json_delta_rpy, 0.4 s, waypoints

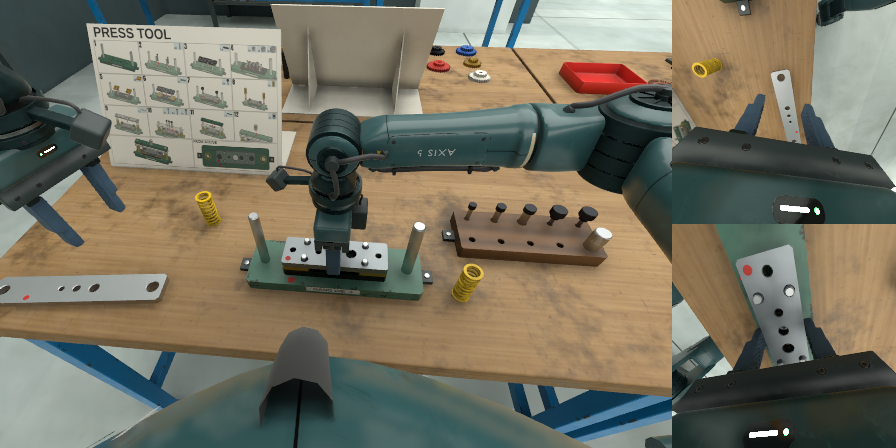R 419 -33 910, 0 0 -100, 98 -18 0, 54. L 400 271 1041, 0 0 -100, -89 46 0, 52. Base. Head -5 48. Camera 108 -7 1325, 67 -6 -74, -9 -100 0

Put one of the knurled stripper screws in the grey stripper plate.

{"right": {"position": {"x": 0.0, "y": 0.1, "z": -1.4}, "rotation": {"roll": 0.0, "pitch": 0.3, "yaw": 0.2}, "grip": 0.58}, "left": {"position": {"x": -0.3, "y": -0.3, "z": 0.3}}, "base": {"forward": 0.1, "left": 0.0, "turn_left": 0.0}}
